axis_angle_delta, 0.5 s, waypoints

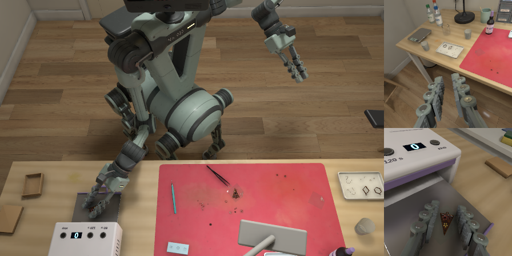R 297 -598 32, -5 -82 -57, -100 7 0, 32. L 528 158 254, 82 -7 -57, -9 -100 0, 16. Camera 794 -603 1025, -40 39 -83, 71 71 -2

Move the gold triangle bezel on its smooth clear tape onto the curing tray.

right position: 0.0 0.6 1.4; gripper: 2.4
left position: 0.0 0.0 0.0
